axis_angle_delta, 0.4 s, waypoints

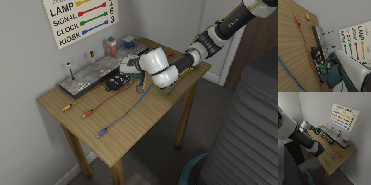R 275 -509 97, -41 -35 -85, 53 -84 9, 0, tips 18 36 106, 19 57 108, 7 45 62, -10 43 56, -22 42 51. Base. Camera 657 44 633, -44 -58 -69, -79 61 -1

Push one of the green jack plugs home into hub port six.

position: -8.8 -9.1 0.6; rotation: -0.45 0.86 0.24 27.2; gripper: 0.0; thumb: 0.0 0.5 -0.2; index: 0.1 -0.4 -0.2; middle: 0.0 0.0 0.0; ring: 0.0 0.0 0.0; little: 0.0 0.0 0.0
base: 0.0 0.0 0.0
